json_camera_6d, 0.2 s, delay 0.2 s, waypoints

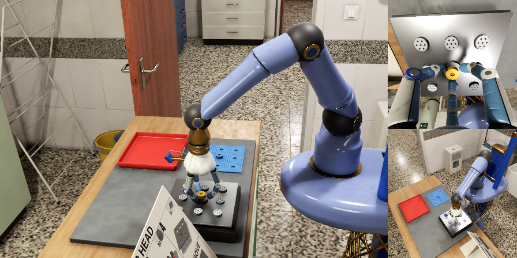R 21 190 1201, 4 88 47, 68 -37 63, 34, tips 0 -25 147, 21 12 146, -22 12 147. Base. Camera 841, -5 -88 -48
{"arm": {"position": [0.021, 0.190, 1.201], "rotation": [-0.732, -0.296, 0.614, 0.680, -0.373, 0.631], "gripper": 0.034, "thumb": [0.000, -0.025, 0.147], "index": [0.021, 0.012, 0.146], "middle": [-0.022, 0.012, 0.147]}, "base": [0.000, 0.000, 0.000]}

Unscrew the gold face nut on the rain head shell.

{"arm": {"position": [0.021, 0.189, 1.202], "rotation": [-0.726, -0.300, 0.618, 0.686, -0.371, 0.626], "gripper": 0.031, "thumb": [0.000, -0.022, 0.147], "index": [0.019, 0.011, 0.146], "middle": [-0.019, 0.011, 0.147]}, "base": [0.000, 0.000, 0.000]}
